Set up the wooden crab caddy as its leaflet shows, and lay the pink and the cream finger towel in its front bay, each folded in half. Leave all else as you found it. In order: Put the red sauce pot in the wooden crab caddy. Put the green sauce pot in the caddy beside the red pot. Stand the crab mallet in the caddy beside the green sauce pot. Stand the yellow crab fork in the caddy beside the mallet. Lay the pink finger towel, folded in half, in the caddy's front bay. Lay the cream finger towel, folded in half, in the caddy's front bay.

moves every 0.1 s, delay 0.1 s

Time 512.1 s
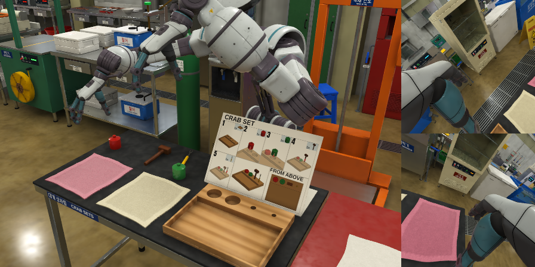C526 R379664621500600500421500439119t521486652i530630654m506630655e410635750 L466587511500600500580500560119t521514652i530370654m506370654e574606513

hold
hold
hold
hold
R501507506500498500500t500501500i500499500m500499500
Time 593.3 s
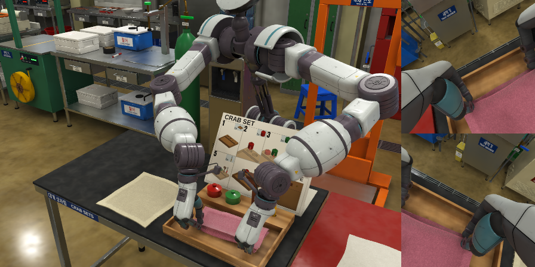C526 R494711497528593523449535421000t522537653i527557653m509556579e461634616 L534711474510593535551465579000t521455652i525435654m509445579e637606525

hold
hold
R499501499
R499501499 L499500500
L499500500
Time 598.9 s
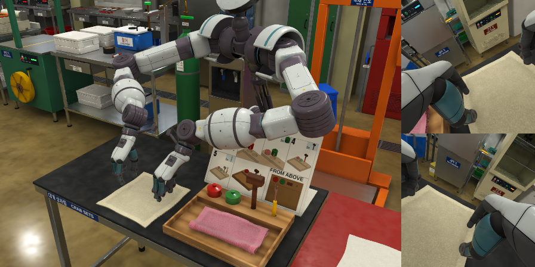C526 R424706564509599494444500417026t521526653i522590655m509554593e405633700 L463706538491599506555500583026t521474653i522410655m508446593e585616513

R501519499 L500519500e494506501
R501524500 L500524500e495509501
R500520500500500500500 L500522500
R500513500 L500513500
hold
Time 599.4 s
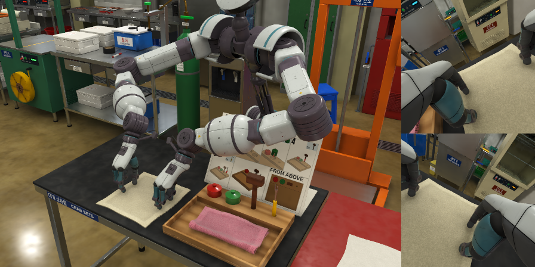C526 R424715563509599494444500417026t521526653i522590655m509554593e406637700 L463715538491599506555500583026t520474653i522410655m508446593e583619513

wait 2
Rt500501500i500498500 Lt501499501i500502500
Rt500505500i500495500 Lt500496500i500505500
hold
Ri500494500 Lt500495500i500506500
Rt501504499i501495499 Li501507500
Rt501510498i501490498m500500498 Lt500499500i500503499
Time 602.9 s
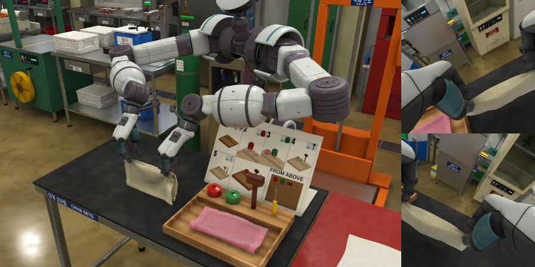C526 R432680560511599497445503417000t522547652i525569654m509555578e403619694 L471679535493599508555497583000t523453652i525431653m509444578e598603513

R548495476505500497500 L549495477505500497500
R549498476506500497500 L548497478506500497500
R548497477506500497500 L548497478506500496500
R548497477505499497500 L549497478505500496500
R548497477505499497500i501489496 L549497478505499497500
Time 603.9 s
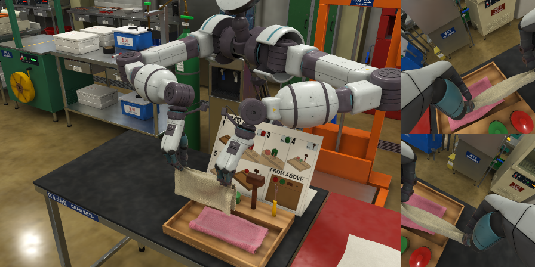C526 R483674535522596516447526419000t522547652i525569654m509555578e422616646 L522674510505596527553474581000t523453652i525431653m509444578e649602531

R543498479504499497500 L544497480504500497500
R535498484503500498500 L535498484504500497500
R526498488502500498500 L525499488
R512499494 L513500494501500498500
R503500498
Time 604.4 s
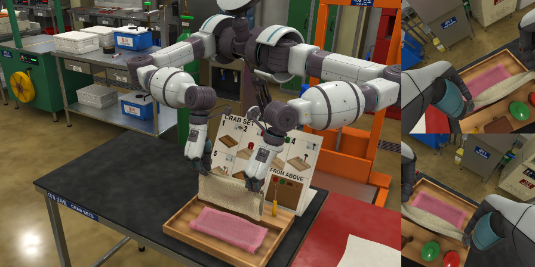C526 R503673525527594523449534421000t522547652i525568654m509555578e436616630 L542673500509594534552467579000t523453652i525431653m509444578e661602540

hold
hold
hold
hold
hold
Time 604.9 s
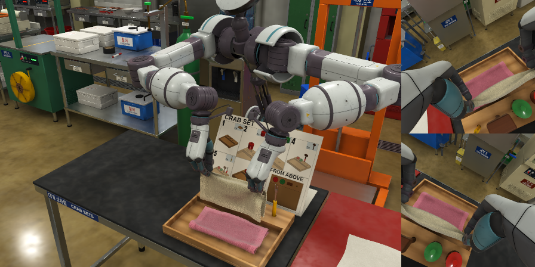C526 R504673524527593523449534421000t522547652i525568654m509555578e437616630 L543673500510593534551466579000t522453652i525431653m509444578e661602540

hold
hold
hold
hold
hold
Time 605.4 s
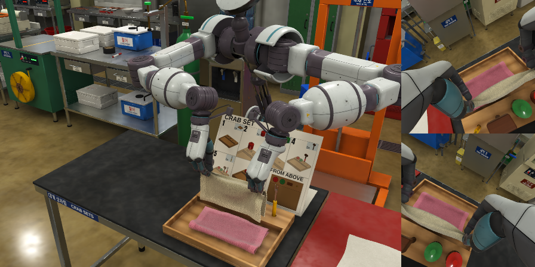C526 R504673524527593523449534421000t522547652i525568654m509555578e437616630 L543673500510593534551466579000t522453652i525431653m509444578e661602540

R500500500501500500500
hold
hold
hold
hold
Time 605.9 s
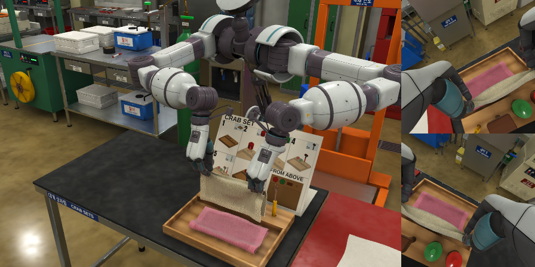C526 R504673524527593523449535421000t522547652i525568654m509555578e437616629 L543673500510593534551466579000t522453652i525431653m509444578e661602540

hold
R503510505e500499500 L502509505e503504503
R504521508e499514505 L504520508
R501529504e501522504 L502528503
R497532496 L498532496
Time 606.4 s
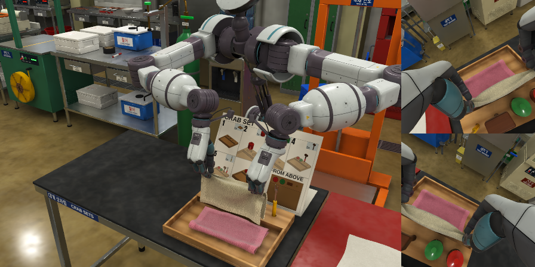C526 R505677526527593524449535421000t522547652i525568654m509555578e437618630 L544677502510594534551466579000t522453652i525431653m509444578e662603541

R492530488 L493530488
R490528484 L490528483
R489526482 L489525481
R489525482 L489525482
R489524482 L490524482
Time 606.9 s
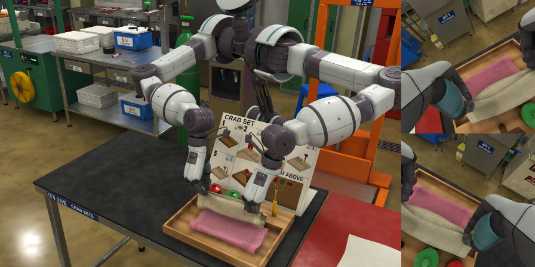C526 R501692520527593524449535421000t522547652i525568654m509555578e440626629 L540692496510593535551465578000t522453652i525431653m509444578e655603535

R489524482 L490524482
R488522481 L488521480
R487519480 L487518479
R486514478 L487513478
R487509477 L487510478
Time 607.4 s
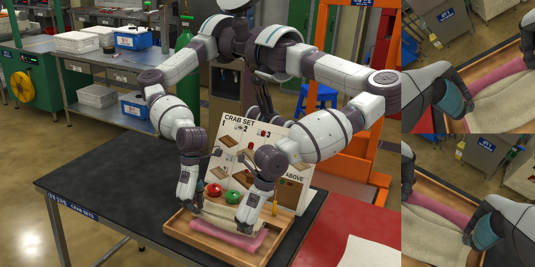C526 R495704511528593524449535421000t522547652i525568654m509555578e447631625 L534704486510593535551465578000t522453652i525431653m509444578e643604528

R487507479 L487507478
R488506481 L488505480e481499490
R492503488 L493503488
hold
L501501501
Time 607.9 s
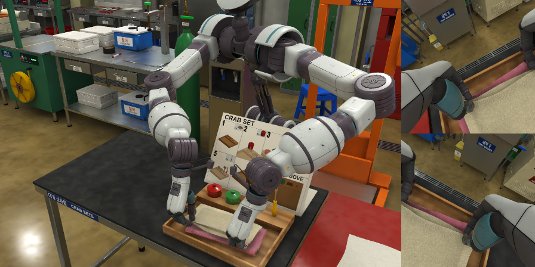C526 R488708500528593524449535421000t522547652i525568654m509555578e455631619 L527707476510593535551465578000t522453652i525431653m509444578e634605523

hold
hold
hold
R499501499
hold
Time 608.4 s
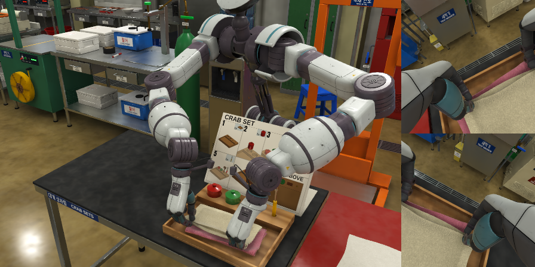C526 R488708500527593523449535421000t522547652i525568654m509555578e455631620 L527708476510593534551466579000t522453652i525431653m509444578e634605523

hold
R501500500
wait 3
Rt501509497i501492497m500500502 Lt500493498i501507498m500500502
Rt500500499i500500499m500497504 Lt500501500i500499500m500503505
Rt500492501i499509501m500499508 Lt499508501i499492501m500501511
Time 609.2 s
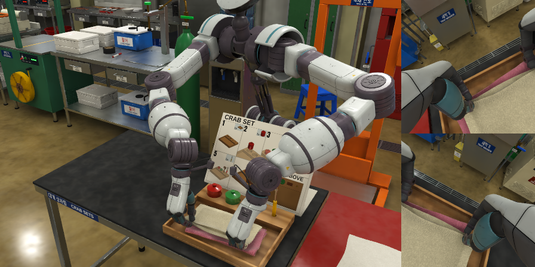C526 R488708500527593523449535421000t522547652i525568654m509555579e455631619 L527708476510593534551466579000t522453652i525431653m509444579e634605523

Rt500490501i499511501m500500512 Lt499510502i498490502m500501511
Rt500489501i499511501 Li498490502m500499508
Rt500495500i499505500 Li499495501m500500504
Rt500498500m499500503 Lt500501500i500499500m500500503
hold
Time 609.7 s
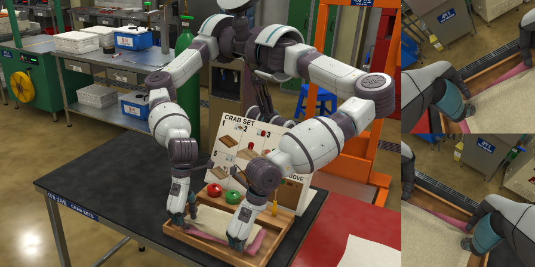C526 R488708500527593523449535421010t521536653i524580655m509555592e455631619 L527708476510593534551466579010t521463654i523420655m509446591e634605523

hold
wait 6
R500490500 L500490500
R500479500 L500480500
R500468501e492487501 L500469500
R499462502t500497500i500503500e491485501 L501462500t500501500i500499500
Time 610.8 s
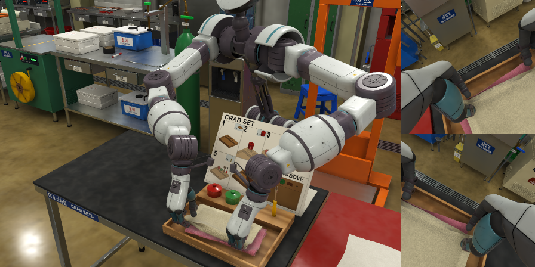C526 R488704500527593523449535421010t522536653i523580654m508554593e454629620 L527704476510593534551466579009t521463653i523420655m509446593e635604524

R495455503t500494500i499506500 L505455497t500505500i499496500
R490450505t500491500i499509500 L509450494t500508500i499492500
R484451510t500489500i498511500 L517451490501499500500t500511500i499490500
R479453513t500488500i499511500 L521454488t500511500i499489499
R477456514t500488500i499511500 L523457486t500512500i499489500
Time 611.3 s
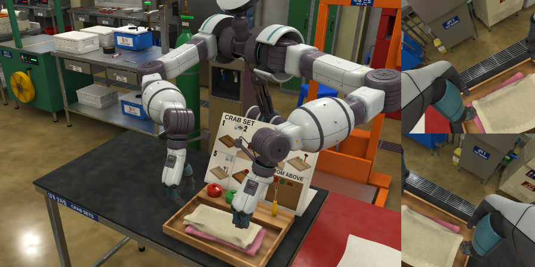C526 R484681503527594523449534421023t521528653i522588654m508554593e446618622 L531680473509594534551466579020t521470653i522414655m509446593e642602527

R477460514t500488500i500511500e479468513 L522460486t500512500i499489500
R481468511t500492500e483470511 L519467488t500510500i499490500
R486475507e489479508 L513476492
R493489504 L508489496
R498495501 L502496498
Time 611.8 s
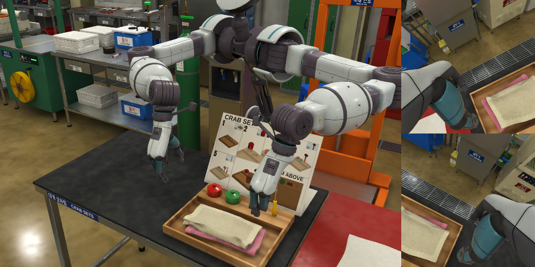C526 R474662510527593523449534421045t521513653i522603655m508554593e437605629 L542661467509593535551466579043t521486653i521398655m509446593e648601531

L500500499t500501500
hold
hold
hold
hold
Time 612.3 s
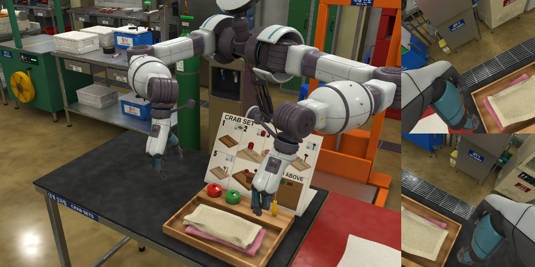C526 R474660510527593523449535421045t521513653i522603655m508554593e436604629 L542660466509593535551466579045t521487653i521397655m509446593e648601531

hold
hold
hold
hold
hold
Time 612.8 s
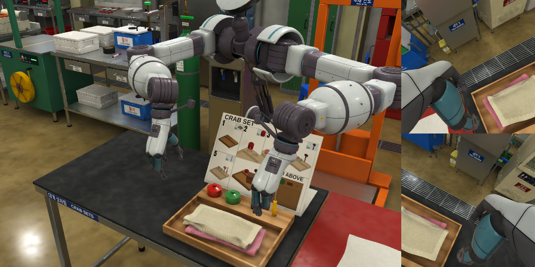C526 R474660510527593523449535421045t521513653i522603655m508554593e436604629 L542660466509593535551466579046t521487653i521397655m509446593e648601531

done
